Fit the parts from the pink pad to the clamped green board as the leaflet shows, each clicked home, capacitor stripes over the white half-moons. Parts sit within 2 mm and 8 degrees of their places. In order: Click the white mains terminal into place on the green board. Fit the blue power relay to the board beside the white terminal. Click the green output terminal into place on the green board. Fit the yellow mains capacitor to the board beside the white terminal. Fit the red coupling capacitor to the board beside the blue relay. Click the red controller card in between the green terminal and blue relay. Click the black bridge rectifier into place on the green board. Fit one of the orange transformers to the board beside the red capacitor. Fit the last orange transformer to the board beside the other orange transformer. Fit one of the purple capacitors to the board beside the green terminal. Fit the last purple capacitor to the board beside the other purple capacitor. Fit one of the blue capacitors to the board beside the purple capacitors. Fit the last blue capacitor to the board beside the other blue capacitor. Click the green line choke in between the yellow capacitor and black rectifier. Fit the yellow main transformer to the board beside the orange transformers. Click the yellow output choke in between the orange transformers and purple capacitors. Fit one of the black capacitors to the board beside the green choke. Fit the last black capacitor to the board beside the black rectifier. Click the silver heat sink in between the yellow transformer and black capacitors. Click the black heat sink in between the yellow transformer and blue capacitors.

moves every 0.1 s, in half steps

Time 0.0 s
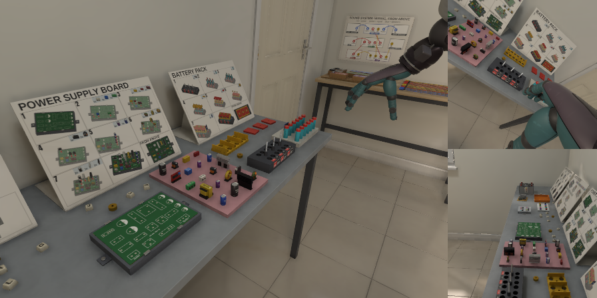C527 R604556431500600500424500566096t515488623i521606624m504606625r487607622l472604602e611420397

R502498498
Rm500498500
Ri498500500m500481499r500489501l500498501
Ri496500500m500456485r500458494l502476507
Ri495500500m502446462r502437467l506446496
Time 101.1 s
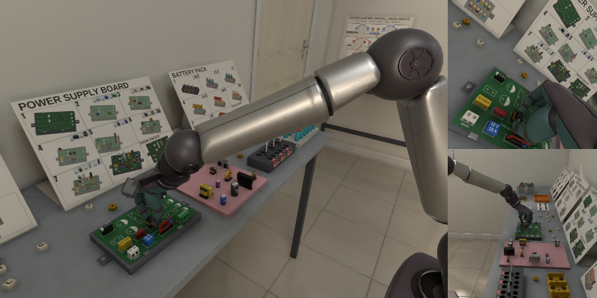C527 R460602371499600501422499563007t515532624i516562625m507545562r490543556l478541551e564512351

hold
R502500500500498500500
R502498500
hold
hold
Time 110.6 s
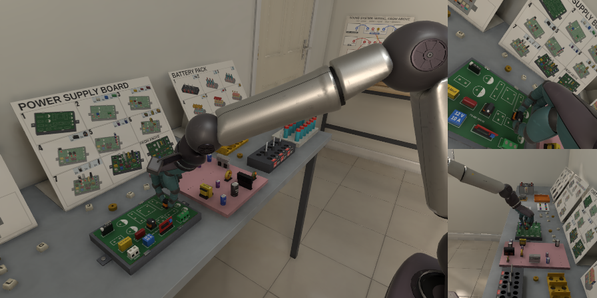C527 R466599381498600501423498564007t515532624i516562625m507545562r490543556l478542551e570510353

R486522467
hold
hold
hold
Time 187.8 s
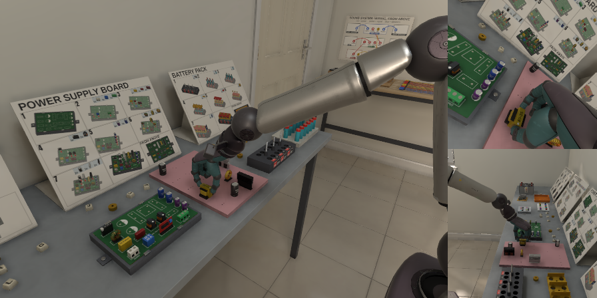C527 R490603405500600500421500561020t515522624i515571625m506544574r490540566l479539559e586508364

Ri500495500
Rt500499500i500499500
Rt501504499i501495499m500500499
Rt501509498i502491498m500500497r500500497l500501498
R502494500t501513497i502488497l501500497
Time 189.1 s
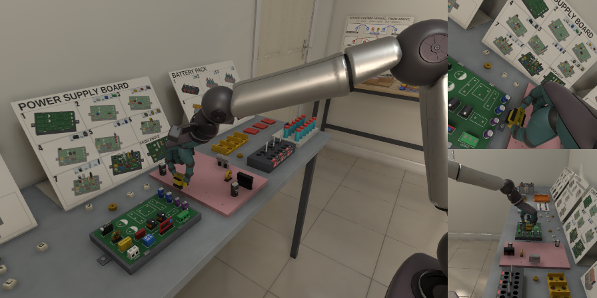C527 R471589396499600500422499562017t515524624i516568625m506544565r490541558l479541553e580509362

R382514435502504502500
R390532439m500501498r499501499l500501499
R419548455
R450552471500502502500
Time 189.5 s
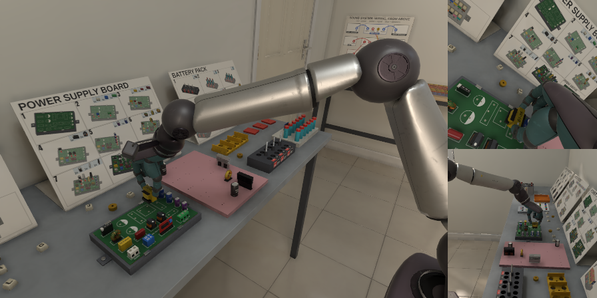C527 R455595387499600501423499563017t515524624i516568625m506545563r490542557l478542552e564516361

R479540487r500501499l500500499
hold
R500508498500500502500
hold
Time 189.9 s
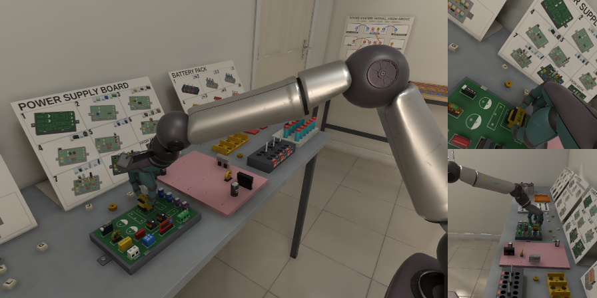C527 R453599386498600501423498564017t515524624i516568625m506545563r490542556l478542551e561518360

hold
R502498500
hold
R502498500498496500500
R502500500496494498500
hold
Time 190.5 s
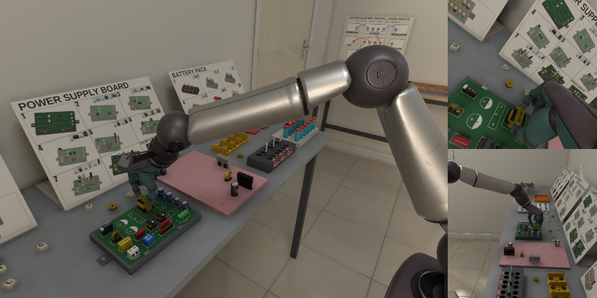C527 R453599386499600500422499563017t515524624i516568625m506545563r490542556l478542551e561519361

R502500500498496498500
hold
hold
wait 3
R502500502
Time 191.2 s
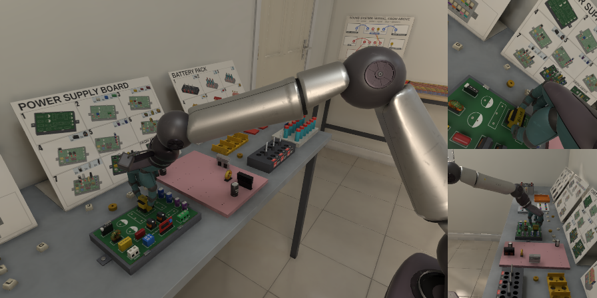C527 R453599386499600500421500561017t515524624i516568625m506545563r490542556l478542551e561519362

R502502502
hold
R502502502
R502504500
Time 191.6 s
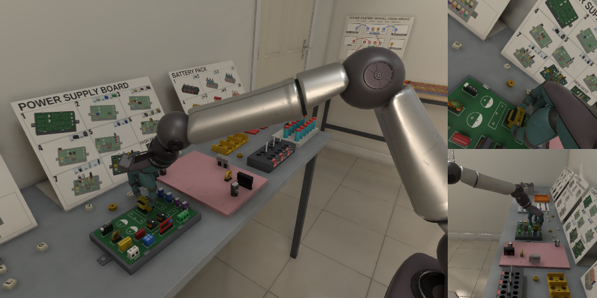C527 R453600386499600500421500561017t515524624i516568625m506545563r490542556l478542551e561519362

hold
hold
hold
hold
R504500500t502519495i502481494m500500501l501500501
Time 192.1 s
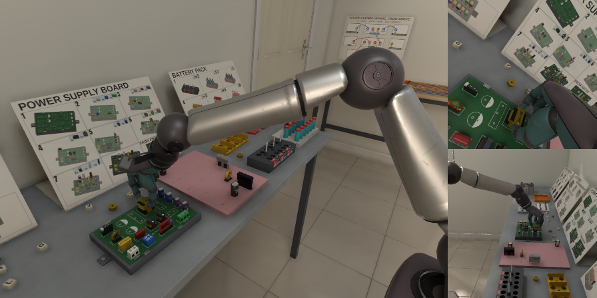C527 R453601386500600500421500561017t515524624i515568625m506545563r490542556l478542551e560520362

R504504500t503527492i503474491
R504508500t503527491i504474490r500501500
R504512500t503528491i505473490e497506508
R504514500m500500499
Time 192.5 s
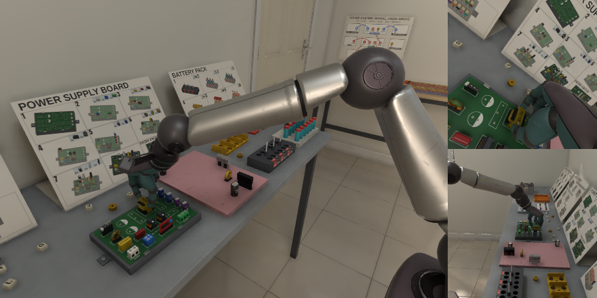C527 R453601386499600500421499561016t516525624i516568625m506545563r490543556l478542551e560519362

R506516500l500500499
hold
hold
R504516500
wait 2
R504518500
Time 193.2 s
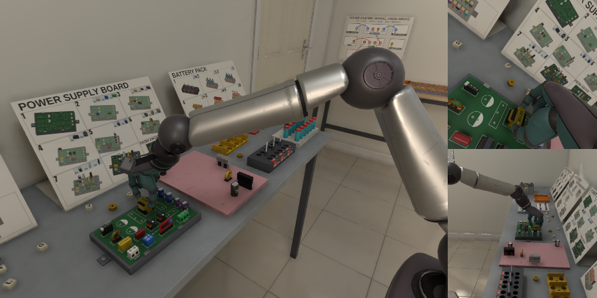C527 R453601386499600500421499561016t516525624i516568625m507545562r490543556l478542551e560520363

R504520500
hold
hold
hold
R502508500t502514496i501486496
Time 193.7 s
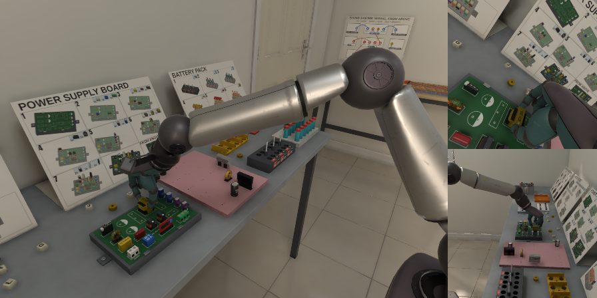C527 R453601386499600500421499561016t515525624i516568625m507545562r490543556l478542551e560520363

R502500500t500499500i500499500
R502498500t500498500i500502500
Rt500497500i500504500
Rt500498500
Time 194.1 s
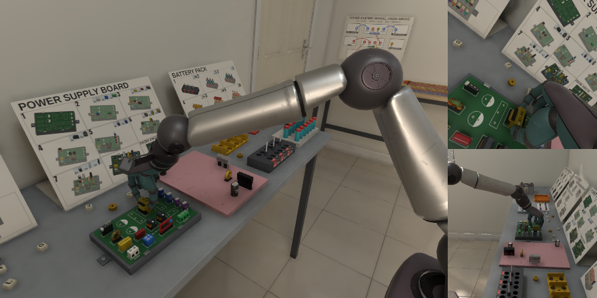C527 R453601386500600499421500561021t515522624i516571625m507545562r490543556l478542551e560520363

hold
Rt500498500m500499504r500499502l500499501
Rm500498507r500498506l501498505
R502494500i499501500m500498507r500499504l500499504
R502478500m500500506r500497504l500500504
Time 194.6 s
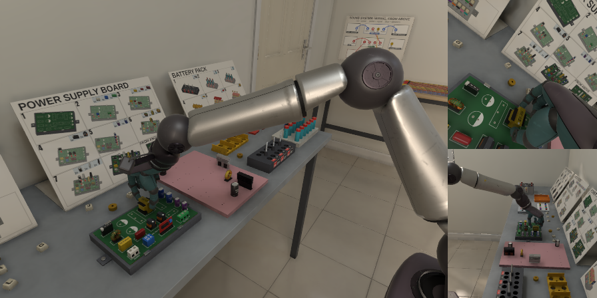C527 R453601386500600500421500561022t515520624i516573625m507543569r490541561l478540554e560520363

R506462504t500505500i499496500m500501505r500499505l501499505
R531458522t500502500i500498500
R561464544t501510498i501490498m500501500r500501501l501500501
R586476563t500508500i500496500m500500501r500500501l500500501
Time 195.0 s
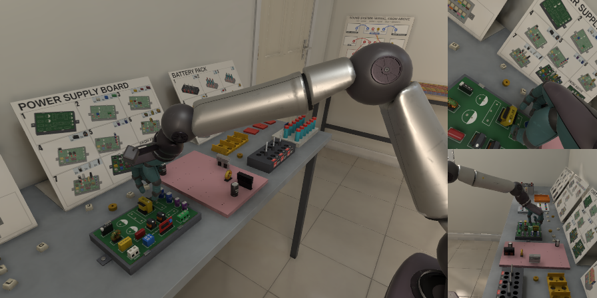C527 R456596388499600500421500561017t515525624i515569625m507544573r490540565l479539559e565517363

R601486576t500502501
R609492579t499500501i499499501e581470521
R611496581t500502501i500497501e581474521
R613498581t500503500i500496500e581480521
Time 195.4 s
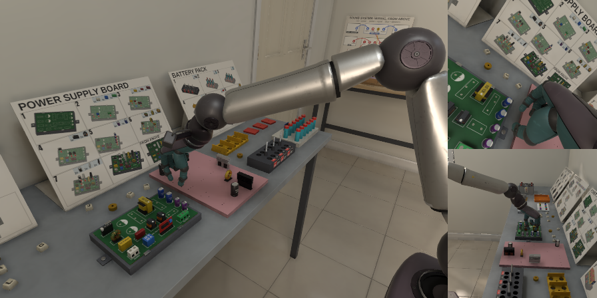C527 R472594401499600500421500561011t515529624i515565626m507543574r490540566l479539560e577512366

R613500583t501510498i502490498m500500499r500500499l500500499
R613502583t500501500i500498500m499500500r499500500l501500500
R611504583502498498500r500500501l501500500
R609510581m500500501r500500501l500500501
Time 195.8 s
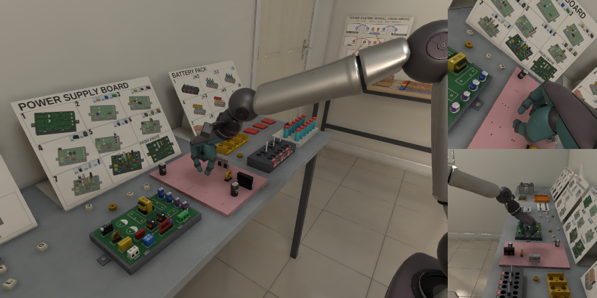C527 R490595414499600500421500561004t515533624i516561625m506543574r490540566l479539559e590509368

R603516576
R584524559
R559530540
R534524524
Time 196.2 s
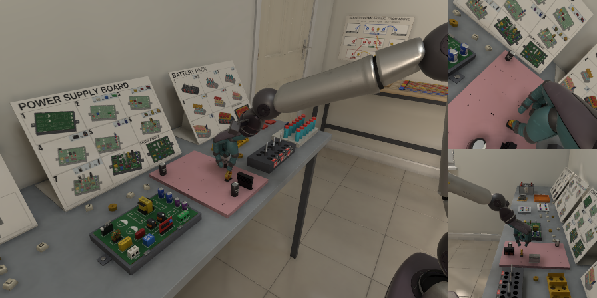C527 R504598424500600500420500560006t515531624i515562626m506543574r490540566l478539560e598509371

R517514511
hold
hold
hold
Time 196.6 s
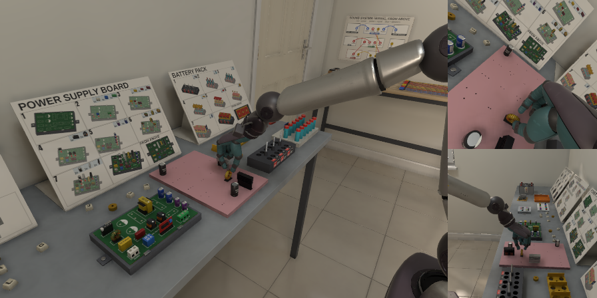C527 R506600426500600500420500561006t515531624i515562626m506543574r490540566l478539560e599510372

R502512500
R502524500
R502532500
R500532498
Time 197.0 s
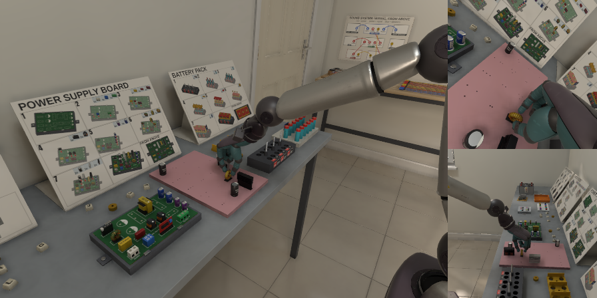C527 R506603426500600500420500561006t515531624i515562626m506543574r490540566l478539560e598510372

R500522498
hold
R502504498
Rt500506500i501494500
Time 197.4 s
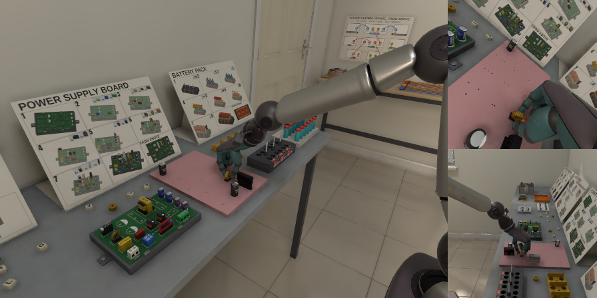C527 R505606426500600500420500561006t515531625i515562626m506543574r490540566l478539560e597511373

hold
Rt500506500i501493500
Rt500502499i500497499
Rt500507497i501492497m500500498r500500498l500500498
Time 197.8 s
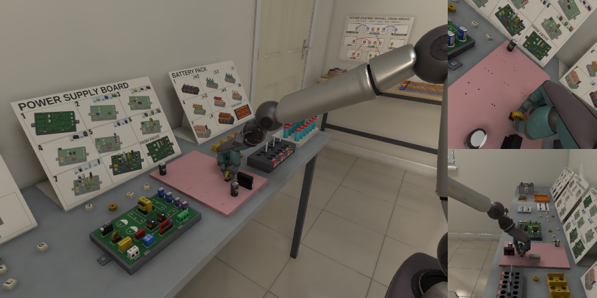C527 R505606426500600500420500561001t515535625i516558626m506543574r490540566l478539560e597511373

Rt501512496i502488495m500500497r500500497l501500497
R502496500t501514495i502487495m500500497r500500497
R500478498m500500497r500500497l501501497
R496458492m500500497r500500497e514494493
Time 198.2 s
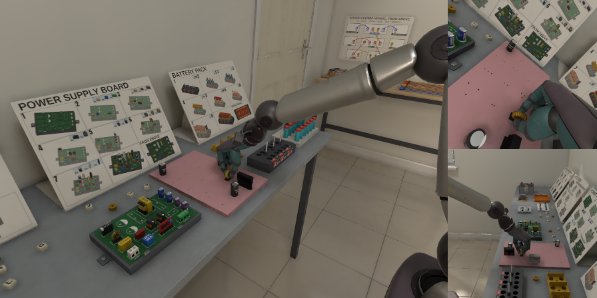C527 R505604426500600500420500561000t515536624i516557625m506543570r490540562l479540556e597511373

R476442469500502502500m500500497r500500497l501500498
R454438443m500500497r500500497l500500498
R431448416
R416464401500502502500t502513496m500500497r500501497l500500498
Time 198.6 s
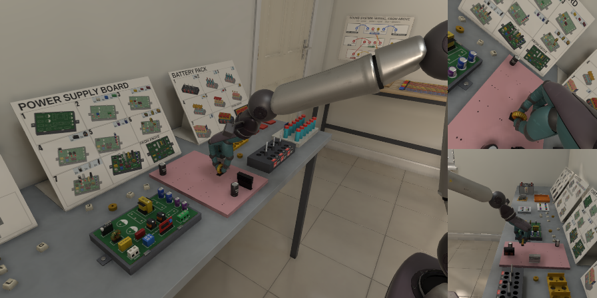C527 R498596417499600500421499561000t515536624i516557625m507544567r490540559l479540554e596508368

R411480393
R409488390502504502500m500500497l500501498
R409494388
R407498388502504502500m500501498r500501499e434506470
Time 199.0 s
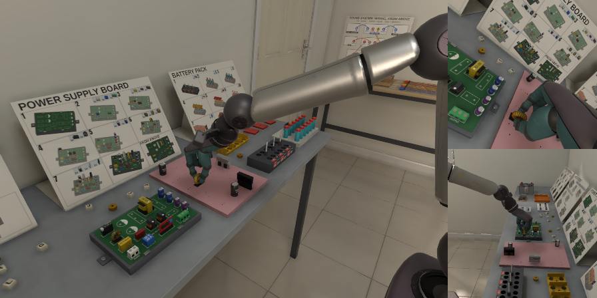C527 R483594400499600501422499563000t515536624i516557625m507544564r490541557l478541552e586507361

R409506390
R415518397
R439532426500502502500r499501499l500501499
R465542454
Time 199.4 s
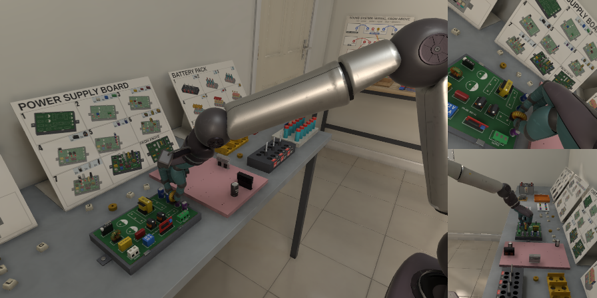C527 R470597385498600501423498564000t515536624i516557625m507545563r490542556l478541551e576509358

R487536481
hold
hold
hold
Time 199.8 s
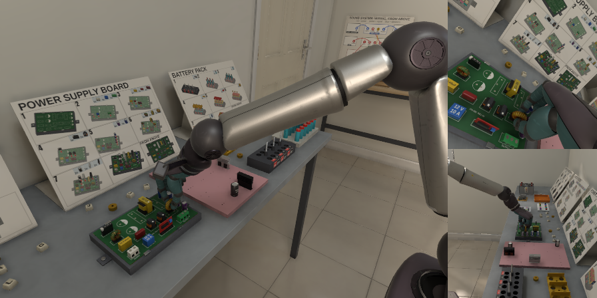C527 R469601383498600501423498564000t515536624i516557625m507545563r490542556l478542551e572510357

hold
hold
R502502500498500496500
R502502500494500492500
R502502500494498492500
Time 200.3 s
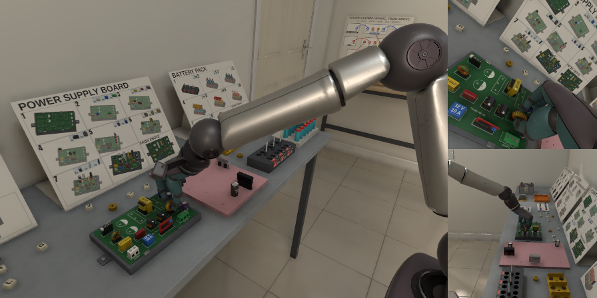C527 R469602383500600500423501564000t515536624i516557625m507545563r490542556l478542551e572511358

hold
hold
R502498500
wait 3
R502500502502502502500
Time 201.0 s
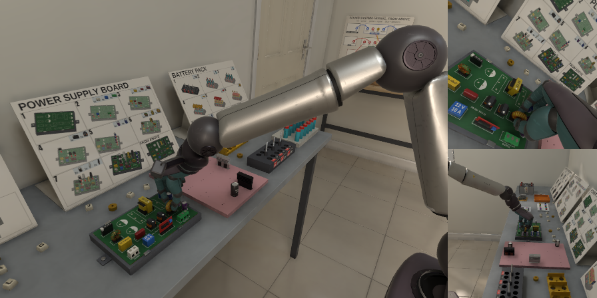C527 R469602383502600498422503563000t515536624i516557625m507545563r490542556l478542551e572511359

R502502502
R502502502
R502502502
R502504500
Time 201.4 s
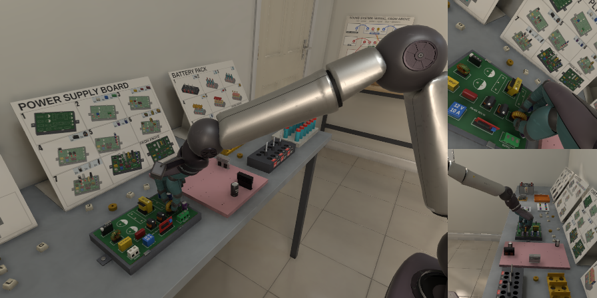C527 R469602383501600499423502564000t515536624i516557625m507545563r490542556l478542551e571511359

hold
hold
hold
R504498500
R504494498
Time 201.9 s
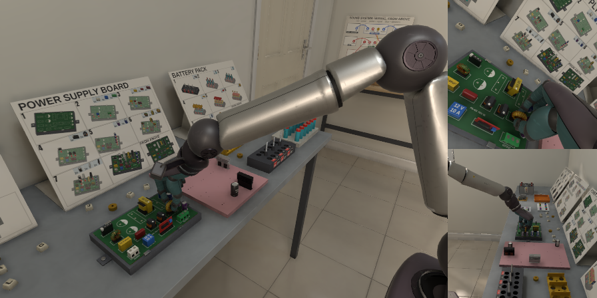C527 R469602383501600499423501564000t515536624i516557625m507545563r490542556l478542551e571511359

hold
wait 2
R502496500
hold
hold
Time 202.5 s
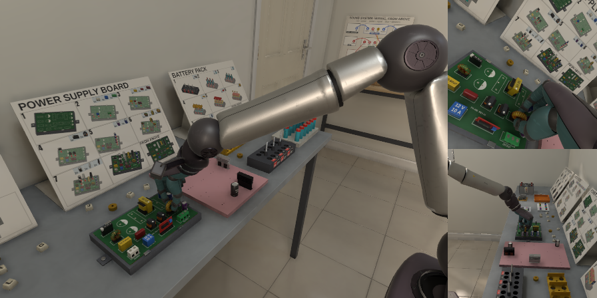C527 R469602383501600499423502564000t515536624i516557625m507545563r490542556l478542551e571511358

R502498502498498502500
R502500502496498504500
hold
R502502502496500502500
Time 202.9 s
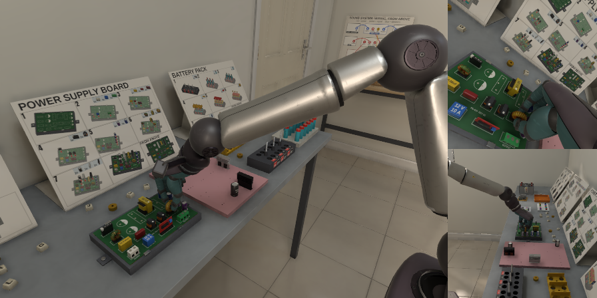C527 R469602383500600498422501563000t515536624i516557625m507545563r490542556l478542551e572511359

R502502502
R502504502
hold
hold
R504498500
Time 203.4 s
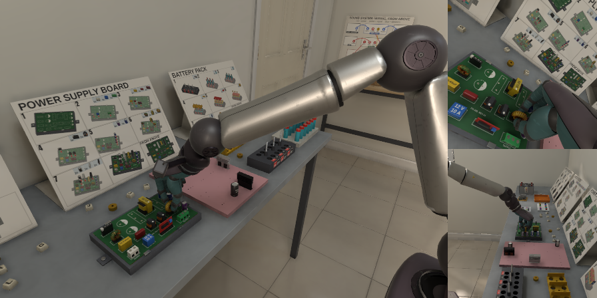C527 R469603383499600497423502563000t515536624i516556625m507545563r490542556l478542551e572511359

R504494498
hold
R504494498
hold
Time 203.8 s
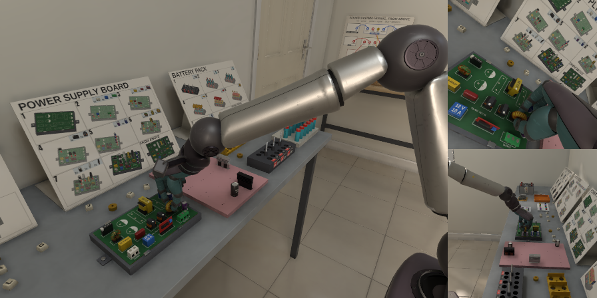C527 R469602383500600497423502563000t515536624i516557625m507545563r490542556l478542551e572511359

hold
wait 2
R502500502498500502500
R502502502
hold
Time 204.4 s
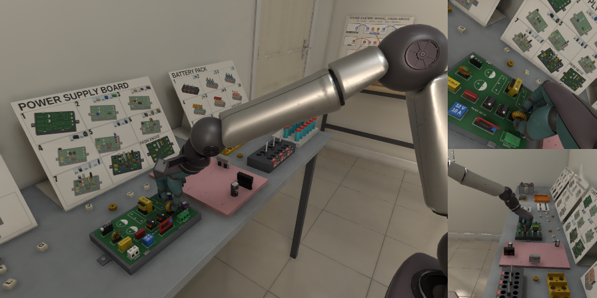C527 R469602383499600496423502563000t515536624i516557625m507545563r490542556l478542551e572511359

R502504502
R502504500
hold
hold
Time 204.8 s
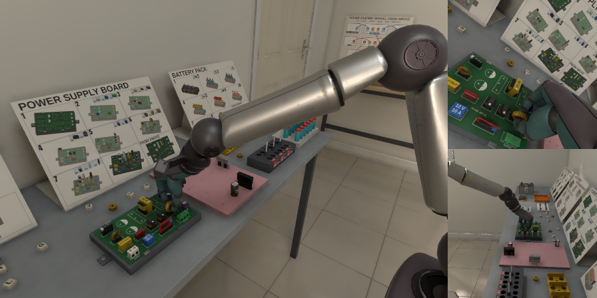C527 R469603383499600496423502563000t515536624i516556625m507545563r490542556l478542551e572511359

hold
R504498502
R504494502
hold
hold
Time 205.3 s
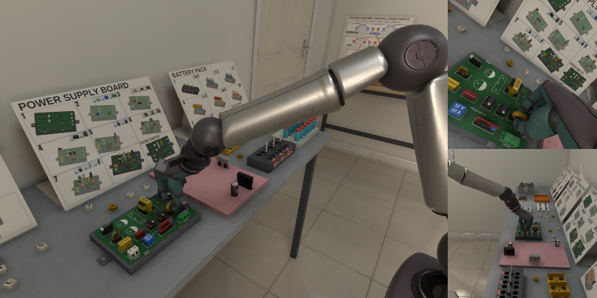C527 R469602383499600496423502563000t515536624i516557625m507545563r490542556l478542551e573511360

hold
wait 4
R502500502
R502502502
R502504502
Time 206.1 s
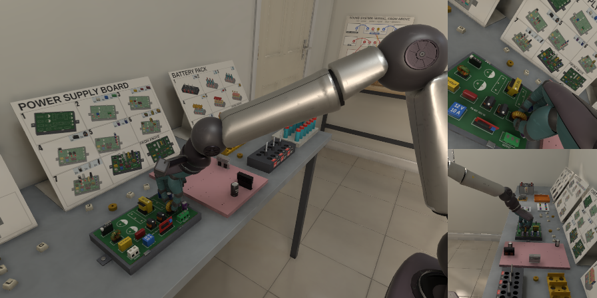C527 R469602383499600496423502563000t515536624i516557625m507545563r490542556l478542551e573511360

R502504500
hold
hold
R502498498
R502494498
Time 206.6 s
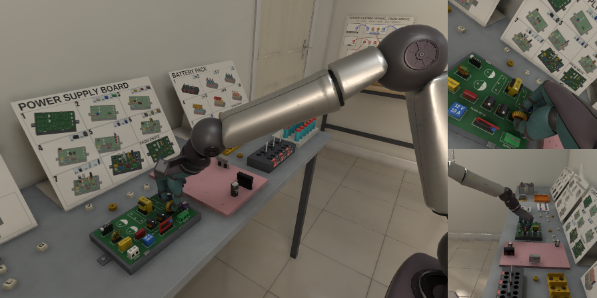C527 R469603383499600496423502563000t515536624i516557625m507545563r490542556l478542551e572511360

hold
R500494498
hold
hold
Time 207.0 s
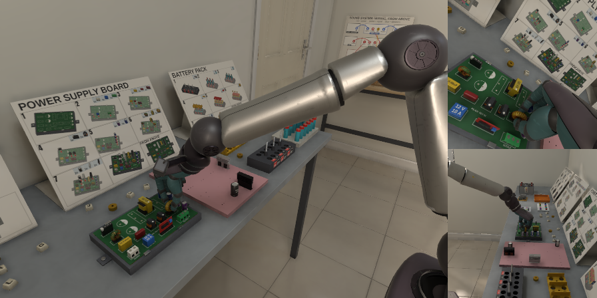C527 R469602383499600496423502563000t515536624i516557625m507545563r490542556l478542551e572511359

hold
R504498502
R504500502
hold
R502502502
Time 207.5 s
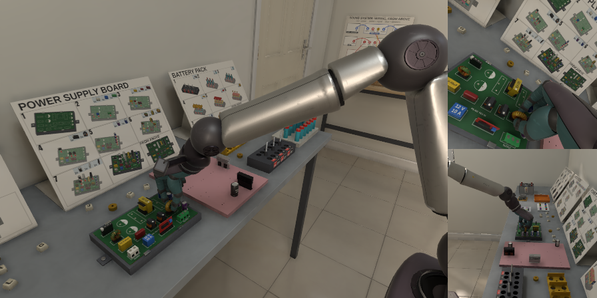C527 R469602383499600496423502563000t515536624i516557625m507545563r490542556l478542551e572511359

R502504502
R502504500
hold
hold
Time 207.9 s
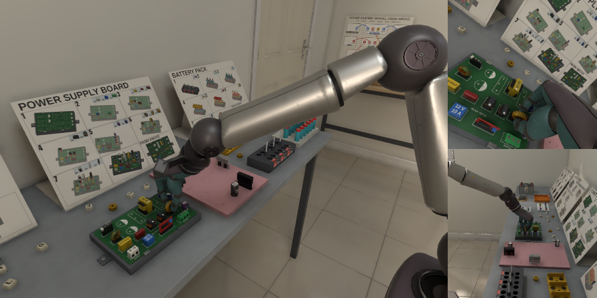C527 R469603383499600496423502563000t515536624i516556625m507545563r490542556l478542551e572511359

R504498500498500500500
R506494500
hold
hold
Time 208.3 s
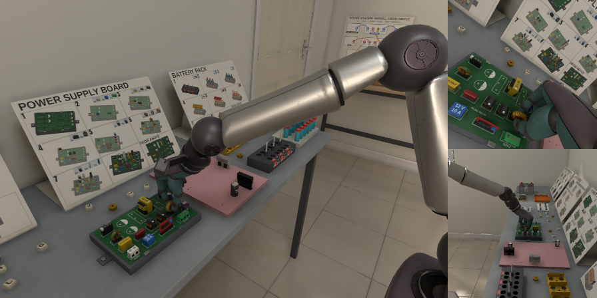C527 R469602383499600495423502563000t515536624i516557625m507545563r490542556l478542551e573511360

hold
R502496498
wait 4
R502500502
hold
R502502504
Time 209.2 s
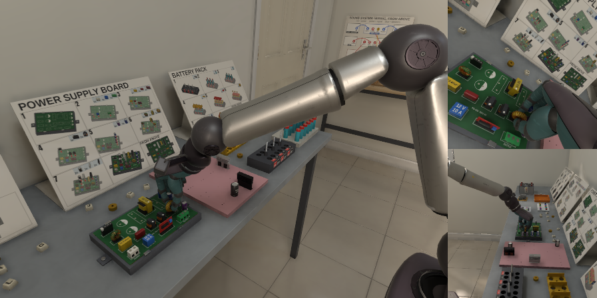C527 R469602383499600495423502563000t515536624i516557625m507545563r490542556l478542551e573511360

R502504502
hold
R504504500
hold
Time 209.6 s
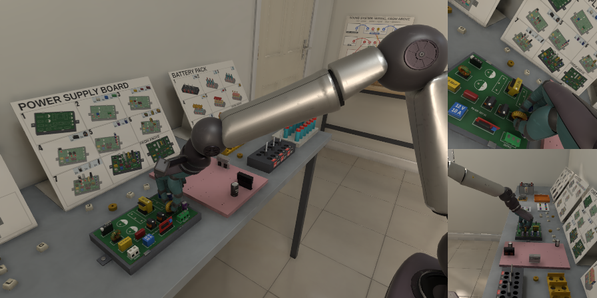C527 R469603383499600495423502563000t515536624i516556625m507545563r490542556l478542551e572511360

hold
R502498500
R502496500502500500500
R502494502504498504500
R504494502506496508500
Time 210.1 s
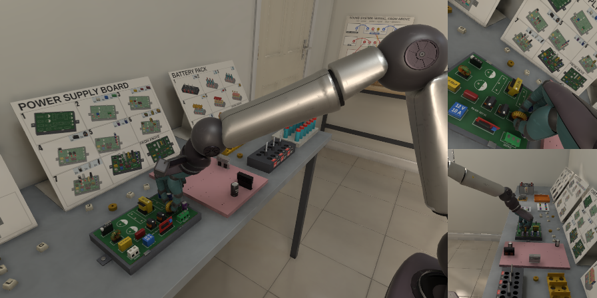C527 R469602383498600496422501563000t515536624i516557625m507545563r490542556l478542551e573511359

hold
R504496500502498506500
hold
hold
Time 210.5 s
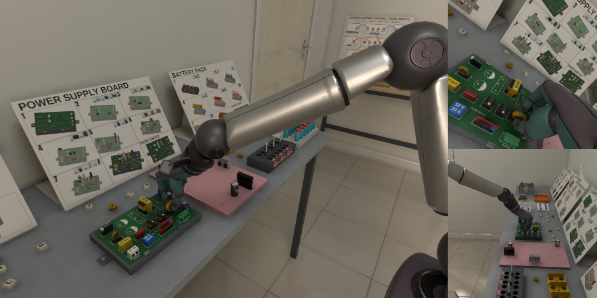C527 R469602383495600498422498562000t515536624i516557625m507545563r490542556l478542551e573510358

hold
hold
R502500500504500498500
R500500502508502496500
hold
